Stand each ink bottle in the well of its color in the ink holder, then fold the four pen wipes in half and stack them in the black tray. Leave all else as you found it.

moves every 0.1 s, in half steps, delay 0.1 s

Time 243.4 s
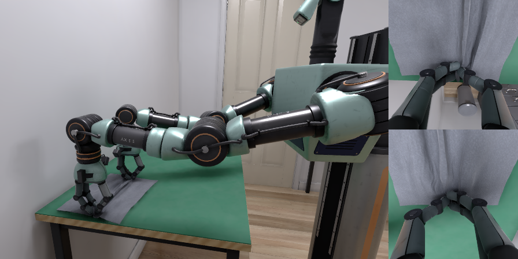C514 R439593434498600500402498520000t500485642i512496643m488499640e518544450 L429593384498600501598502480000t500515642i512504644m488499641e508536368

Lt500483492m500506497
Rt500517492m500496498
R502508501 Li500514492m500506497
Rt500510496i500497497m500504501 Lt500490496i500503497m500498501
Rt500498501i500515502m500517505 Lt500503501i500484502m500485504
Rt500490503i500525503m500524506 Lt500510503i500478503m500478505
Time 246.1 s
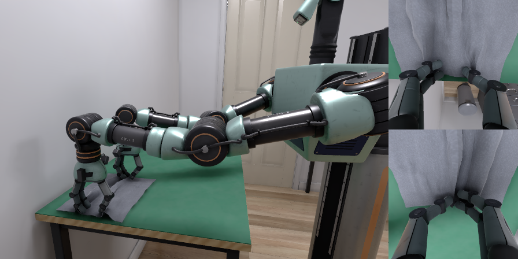C514 R439593434498600500402498520006t500491643i512516645m488511645e518544450 L429593384498600501598502480035t500525645i512472647m488474647e508536368

Ri500502501 Lm500495501
Li500502500
R503502500m500503501 Lt500512501i500498499m500492500
R503494500t500489503i500508502m500510502 L506500500t500522500i500489499m500482499
R503486500t500473504i500521502m500525503 L506490500498500499500t500534499i500481500m500472498
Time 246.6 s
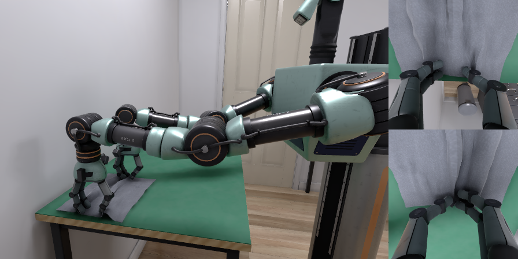C514 R439593434498600500402498520006t500490643i512516645m488511645e518544450 L429593384498600501598502480037t500526645i512473647m488472647e508536368

R503478500t500466502i500529501m500528502 L506484500t500535497i500481500m500471497
R504476501t500470500i500525500m500527500 L506478500t500517498m500488499
R504480501i500515499m500518499 L506482500t500500499m500502501
R504486501t500492499 L506486500t500490502i500501500m500504502
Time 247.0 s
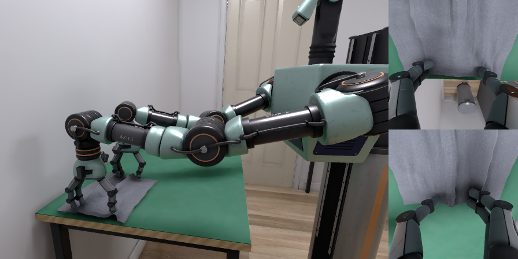C514 R439590434499600500402499520064t500459647i512542647m488538648e518543449 L429591384499600500598501480095t500561644i512454647m488443645e508536368

R503490500 L503490500t500485502i500506500m500506501
L503492500t500483501i500510500m500508501
Lt500481499i500513499m500513500
Lt500505500i500501500m500501500
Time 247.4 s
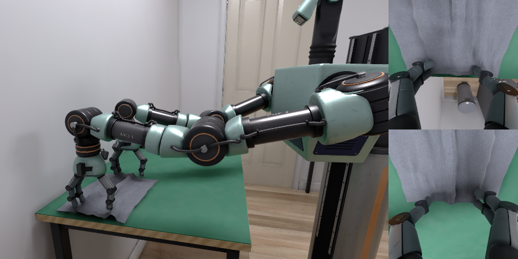C514 R439588434499600500402499520080t500451646i512548647m488547647e518543449 L429589384499600500598501480080t500549646i512456647m488449647e508536368

Lt500509500i500490500
Lt500510500
hold
hold
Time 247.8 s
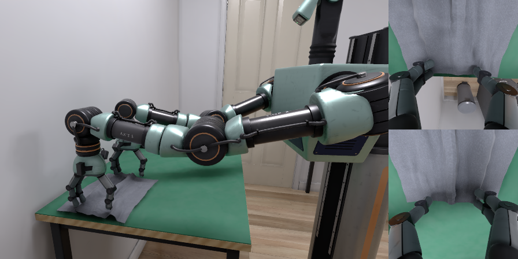C514 R439588434499600500402499520080t500451646i512548647m488548647e518543449 L429588384499600500598501480076t500548646i512457647m488453647e508536368

hold
hold
L506498500
hold
L506498500
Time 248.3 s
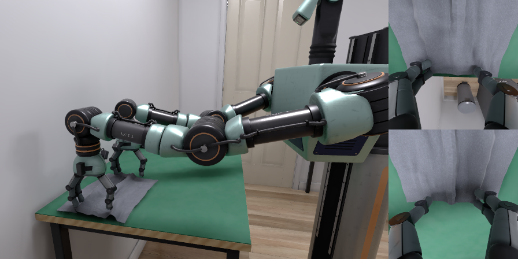C514 R439588434499600500402499520080t500451646i512548647m488548647e518543449 L429589384499600500598501480080t500549645i512452646m488452647e508536368

hold
hold
R500498500t500508500i500492500m500493500 L502498501500502500500t500494500i500508500m500507500
R498498499t500503500i500498500m500499500 L497498503501502498500i500511500m500511500
R497498497t500512499i500492500m500492500 L495496503i500505500
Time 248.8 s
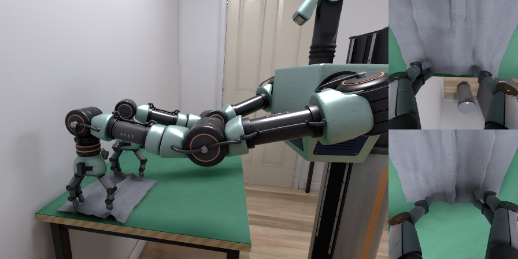C514 R439589434499600500402499520078t500452646i512547647m488547647e518543449 L429589384499600500598501480078t500548645i512453646m488453647e508536368

R498498499498500499500t500502500m500495500 L496496502i500505500m500505500
R498498499t500503500 Lt500496500i500503500m500503500
R500500500t500501500i500499500m500499500 L502498501t500496500
R503502500t500512498i500492499m500492499 L504502501t500495500
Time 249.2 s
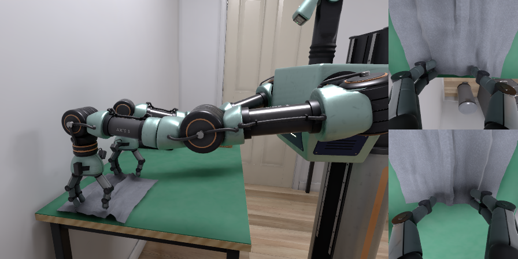C514 R438588434499600500402499520064t500459646i512540647m488540647e516540450 L427589384500600500598501479064t500543645i512461646m488462647e506528368

R504504501t500503500i500497500m500497500 L506502500t500495500i500505500m500505499
R504506501t500508499i500492499m500493499 L507506498t500498500i500501500m500500499
R504506501t500496501i500501500m500501500 L506504500m500499500
L506502500
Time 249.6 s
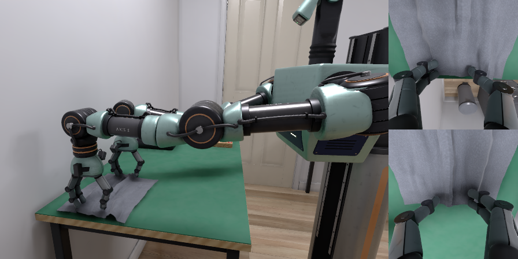C514 R438590433499600500402499520053t500465645i512535646m488536647e516540450 L427590385499600501598501479056t500538645i512464647m488465646e506526368

hold
hold
hold
R503498500
hold
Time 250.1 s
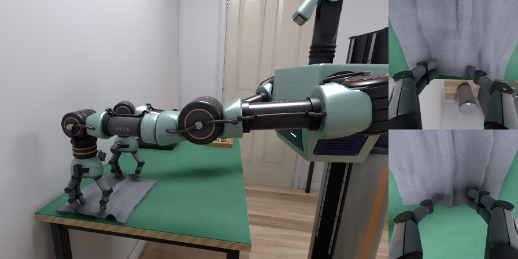C514 R438590434499600500402499520057t500462646i512536646m488536646e516540450 L427590385499600501598501479057t500538645i512464646m488463647e505524368

R503502500 L508500499
R504508501500498503500 L510506498499498502500
R504512501 L510512498
R503514500 L510514498
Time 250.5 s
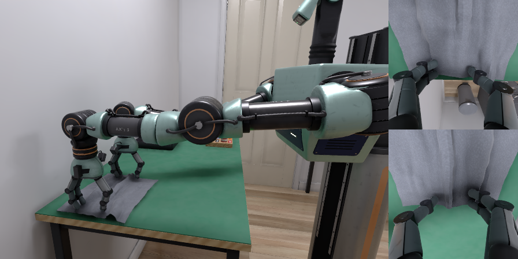C514 R438591434499600500402499520057t500462646i512536646m488537646e517541450 L427591384499600500598501480057t500538645i512464646m488463647e505525368

R503512500 L507510498500500500500
R504510501 L510510498
hold
R502508501
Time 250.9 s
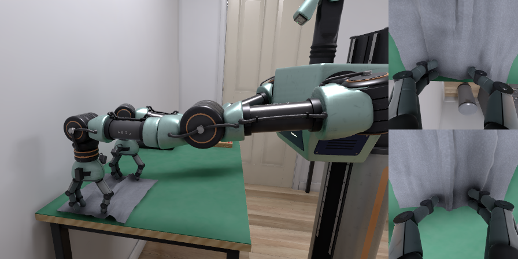C514 R438593433498600500402498519057t500463645i512536646m488537646e517541450 L427593384498600500598502480058t500538645i512464646m488463646e506526368

L507510498i500499500
Rt500498500
hold
R502508501
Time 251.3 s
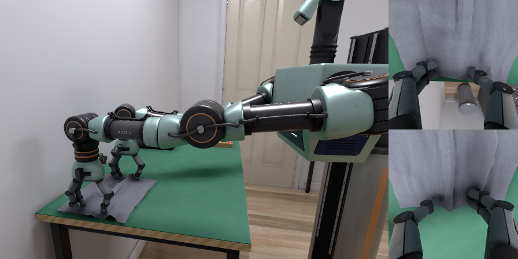C514 R438593433499600500402499519057t500463645i512536646m488537646e517541450 L427593384498600500598502480058t500538645i512463646m488463646e506526368

Rt500498501 Lt500501501
Rt500498501
hold
Rt500497501
Lt500501500
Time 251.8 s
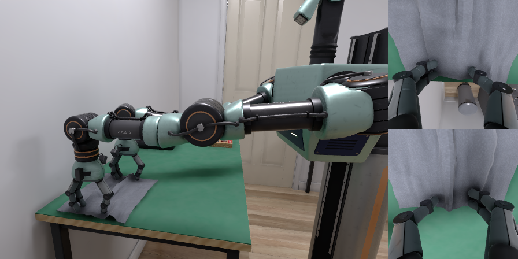C514 R438593433498600500402499519057t500463645i512536646m488537646e517541450 L427593384498600500598502480058t500538646i512463646m488463646e505525368

R502508501501502498500m500501501
hold
R503508500498500499500 Lm500501501
R504508501t500499500
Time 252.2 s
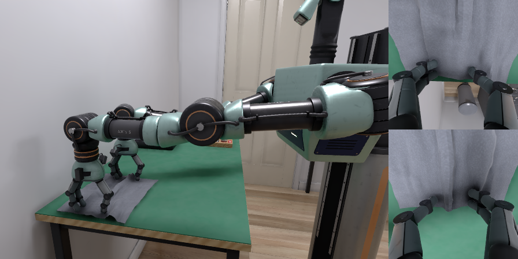C514 R438593433499600500402499520058t500461646i512536646m488536646e516539450 L427593384498600500598502480058t500538645i512463646m488463646e505525368

Rm500503500 Lt500502500
Rt500501500m500503501
hold
Rm500503501 L510510498m500500501
hold
Rm500504501
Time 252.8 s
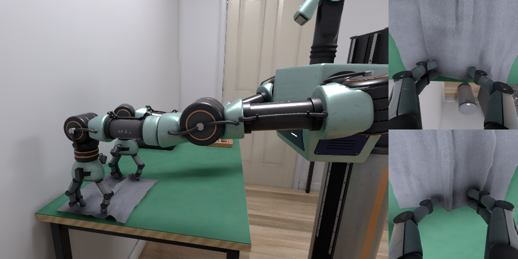C514 R438593433499600500402499520058t500461646i512536646m488536646e516540450 L427593384498600500598502480058t500539645i512463646m488463647e505525368

Rt500509500i500492501m500492501 Lt500492500i500508500m500508500
R504508501501500498500t500512500i500488501m500488501 Lt500488500i500512500m500512500
R504510501t500512500i500488500m500488500 Li500512500
Rt500505499i500496499m500494499 L507508498t500495499i500503499m500503499
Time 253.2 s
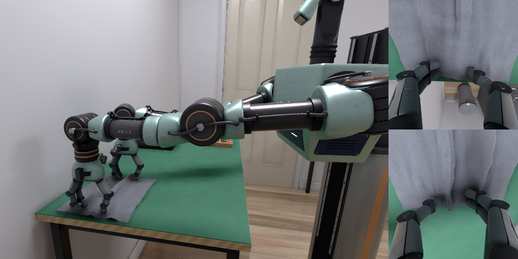C514 R437593433498600500402498519046t500469646i512529647m488534648e516540450 L427593384499600500598501480049t500535646i512471647m488468647e505525368

Rt500515495i500489497m500484496 Lt500483496i500509497m500511497
Rt500524491i500484495m500476494 Lt500474492i500516495m500519495
Rt500524490i500482494m500475493 Lt500472491i500518495m500521495
Rt500517494i500486496m500478495 Lt500480492i500515496m500518495
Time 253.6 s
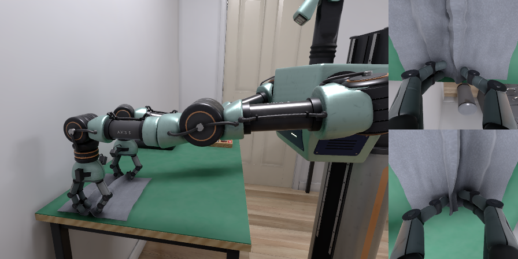C514 R437593434498600501402498519014t500487640i512515643m488523645e516540450 L427593384499600500598501480018t500516641i512484643m488479644e505525368

R508506499498500499500t500506500i500493499m500488498 L510502498t500491498i500509499m500512498
Rt500497504i500500502m500497501 L510502498t500500503i500503501m500505501
Rt500495504i500501502m500500502 Lt500505505i500500502m500499503
R507506501t500494504i500502502m500500502 Lt500506504i500499502m500498502
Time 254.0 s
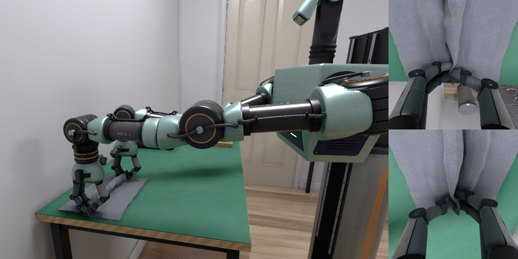C514 R437594433498600500402498519000t500495639i512509643m488512643e516541450 L427594384499600500598501480000t500505638i512491642m488491642e506526368

Rt500495503i500503502m500501502 Lt500505504i500499502m500497502
Rt500495503m500502502 Lt500504502i500498502m500497502
Ri500503502 Lt500504502m500496502
Rt500495503i500503502m500503502 Lt500505502i500497502
Lm500496502
Rt500496502m500502502 Lm500497502
R506508500t500503500i500497500m500496500 Lt500497500i500503500m500502500
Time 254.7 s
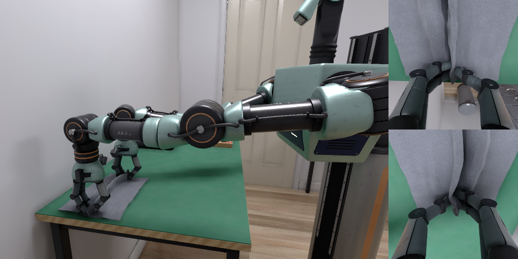C514 R438593433498600500402498519003t500491643i512510645m488512644e516540450 L427593384499600500598501480004t500511643i512491644m488490644e506526368

Rt500511495i500490496m500490497 Lt500488495i500509497m500509497
R506506500t500518490i500485493m500484493 Lt500482491i500515494m500514494
Rt500517491i500486494m500483494 Lt500483491i500515493m500514494
L510504498
Li500514494
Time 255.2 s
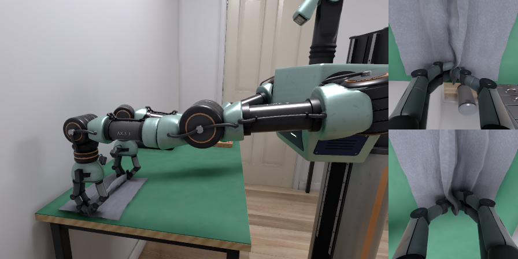C514 R437594433498600500402498519000t500494642i512507644m488509644e516540450 L427594384499600500598501480000t500507642i512493644m488492644e506526368

R507506501m500485494
Ri500485493
hold
hold
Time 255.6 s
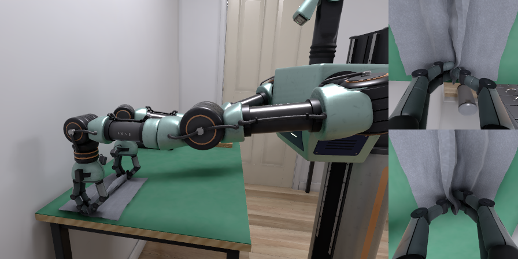C514 R437593433498600500402498519000t500494642i512507645m488509644e516540450 L427593384499600500598501480000t500506642i512494644m488493644e506527368

R507502501 L508500499
R507496501 L508494499500500500500
R506486500499500502500t500517490 L508484499502500501500
R506476500499502504500m500485493 L507476501502500504500t500484492m500513495
R503470500499500507500 L507468501503500505500
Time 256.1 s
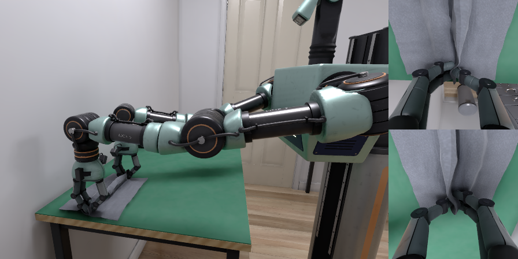C514 R438592433498600500402498519000t500494642i512507645m488508645e517541450 L427592384498600501598502480000t500506642i512494644m488493644e507531368

R502468501499500507500 L506468502505500507500m500513494
R500468503498498509500 L503468503506500508500t500484491i500515494m500514494
R496470505498498511500 L499470504508500509500i500515493
R493472508495498515500 L498470506509498513500t500483491
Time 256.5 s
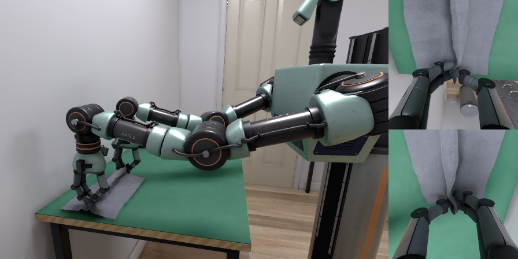C514 R437586434492600498402492519000t500494642i512507645m488508645e518544449 L427586385493600504598508480000t500506642i512494645m488494644e509539368

R489470509496496517500 L496470507511498515500t500483490m500514493
R488472511494494519500 L498472509511498515500i500515493
R487474512494494519500 L496474510514496515500
R485480514494494519500 L495480512514496515500
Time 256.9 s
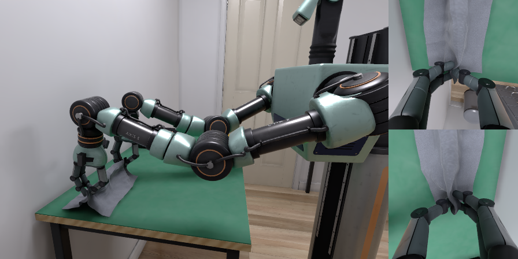C514 R434580435480598494403481517000t500494642i512507645m488508645e520548449 L426580387483598512597519483000t500506642i512495645m488494645e511545368

R485484514493494518500 L494484510511498515500t500482490
R491488511494494513500 L495486509508500512500
R493490508496496510500 L498490506506500508500
Lm500515493
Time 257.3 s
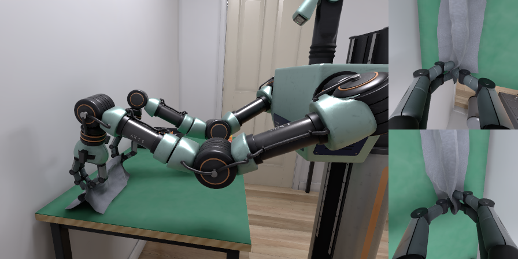C514 R431577438470595489405471514000t500494642i512507645m488508645e522552451 L424577389474595519595529486000t500506643i512495645m488494645e514549367

Li500516492
L503498500502500501500
hold
hold
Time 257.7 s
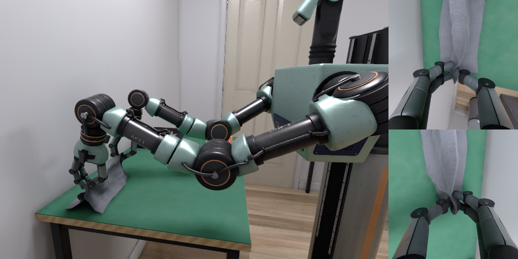C514 R430577438469594489406470514000t500494642i512507645m488508645e522553452 L424577389472594520594531487000t500506643i512495645m488494645e514550367

hold
hold
L502498501
hold
L502498501
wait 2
R502494501 L503494500
R502484501e497484503 L503484500e497482500
R502468501e499468502 L502468501e497464500
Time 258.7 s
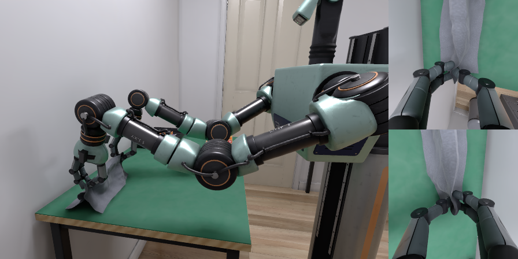C514 R431577438469594489406470514000t500494642i512507645m488508645e522553452 L424577389472594520594531487000t500506643i512495645m488494645e514550367

R503454500e499456502 L503454500e497452500
R503444500e496450502 L503444500e496448499
R503446500e496452502 L503446500e496450499
R503452500e496454502 L503452500e497452500
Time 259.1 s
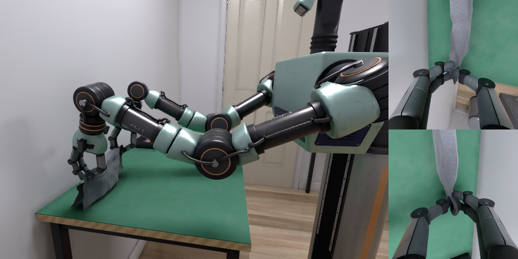C514 R430568438469594489406470514000t500494642i512507645m488508645e522545452 L424568389472594520594531487000t500506643i512495645m488494645e514542367

R503456500e499456502 L503458500e497454500
R503458500e499456502 L503458500e497454500
R503454500e499454502 L503454500e497452500
R503456500e499454502 L503454500e497452500
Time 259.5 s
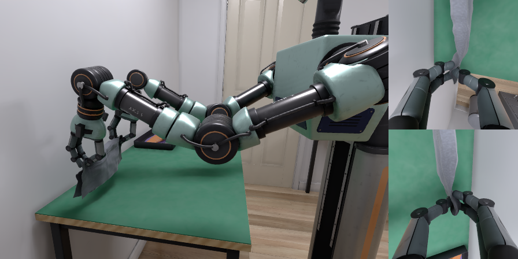C514 R430559438469594489406470514000t500494642i512507645m488508645e522536451 L424559389472594520594530487000t500506643i512495645m488494645e513533367

R502454501e499454502 L503456500e497452500
R502458501e497456503 L503458500e497454500
R502464501e500460503 L503464500e500458500
R503478500e502468501 L503476500e500466500
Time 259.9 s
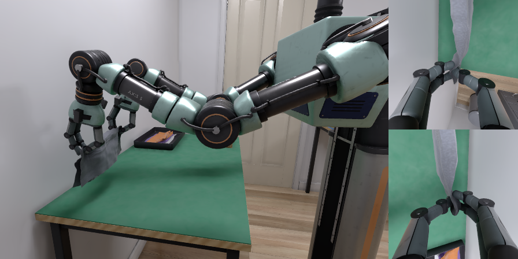C514 R430551438469594489406470514000t500494642i512507645m488508645e522527452 L424551389472594520594531487000t500506643i512495645m488494645e514524367

hold
R503498500
hold
hold
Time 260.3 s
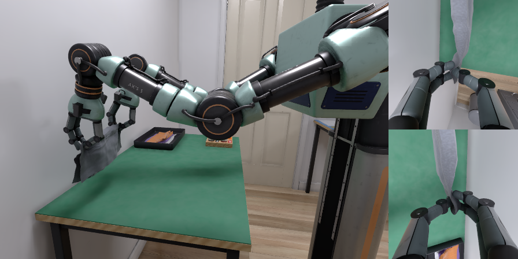C514 R431548438469594489406470514000t500494642i512507645m488508645e522523452 L424547389472594520594530487000t500506643i512495645m488494645e514521367

hold
hold
hold
hold
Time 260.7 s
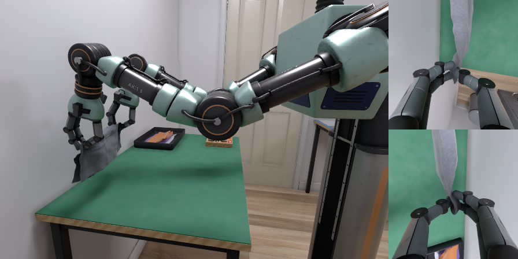C514 R430548438469594489406470514000t500494642i512507645m488508645e522523452 L424547389472594520594531487000t500506643i512495645m488494645e514521367

hold
B500497500
B498491499
B497482497
B495473495
B494464494
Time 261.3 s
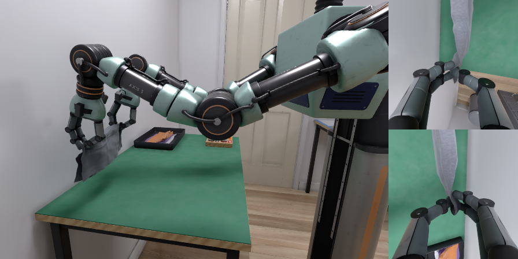C514 R431548441469594489406470514000t500494642i512507645m488508645e523523455 L424548392473594520594530486000t500506643i512495645m488494645e515521371

B492456493
B491450493
B490444492
B489439491
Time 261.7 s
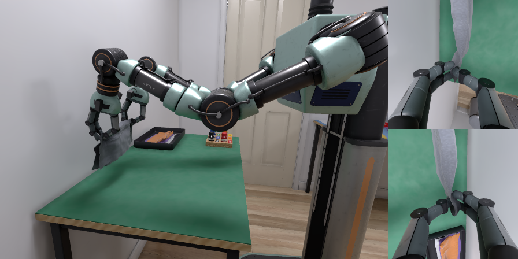C514 R436548462468594490406470516000t500494642i512507645m488508645e528523474 L428547414473594521594531484000t500506643i512495645m488494645e518521390

B488434489
B487431489
B487429489
B487428489
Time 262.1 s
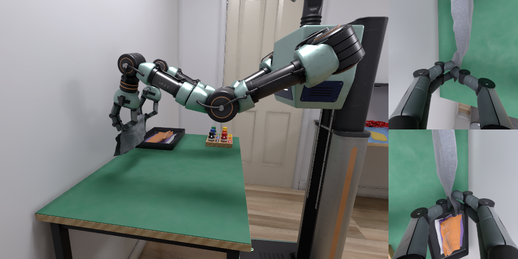C514 R444548493468594491406470518000t500494642i512507645m488508645e536523503 L435548445474594521593531482000t500506643i512495645m488494645e524521419

B487427489
B487429489
B488432489
B489436490
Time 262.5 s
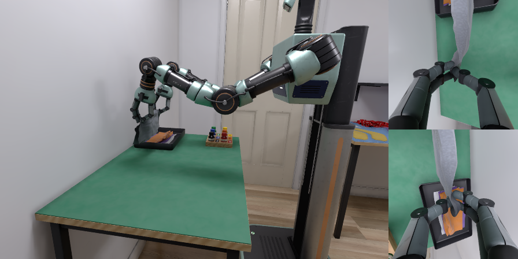C514 R454548529468594491407470521000t500494642i512507645m488508645e546523534 L443547481474594522593530479000t500506643i512495645m488494645e531521451

B489439491
B490445491
B491451492
B493459493
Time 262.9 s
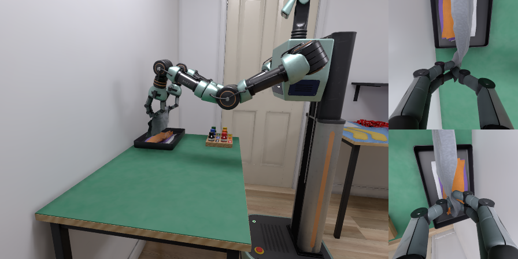C514 R462548555468594492407470524000t500494642i512507645m488508645e556523561 L450547507475594523592530476000t500506643i512495645m488494645e538521478

B494466495
B496475496
B497483497
B499492499
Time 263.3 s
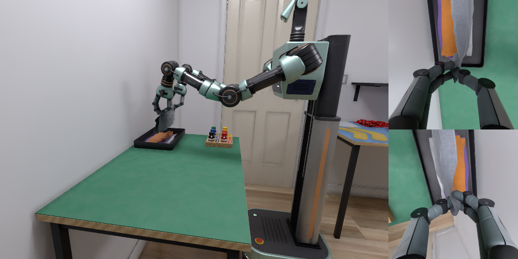C514 R469548575467594493408470525000t500494642i512507645m488508645e561523577 L456547528475594523592531475000t500506643i512495645m488494645e542521494

hold
hold
hold
hold
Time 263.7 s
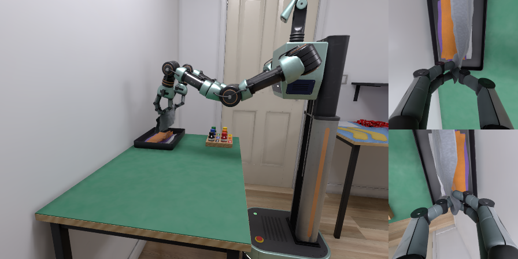C514 R469548577467594493408470526000t500494642i512507645m488508645e562523579 L456547530475594523592531475000t500506643i512495645m488494645e543521496

hold
hold
hold
hold
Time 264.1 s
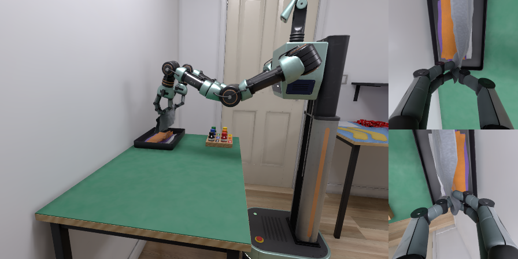C514 R469548577467594493408470526000t500494642i512507645m488508645e562523579 L456547530475594523592531475000t500506643i512495645m488494645e543521496

hold
hold
R499498502500500503500 L499498502500500503500
R493498505500498506500 L495498503500498506500
R486498507502498510500 L490498505503498508500
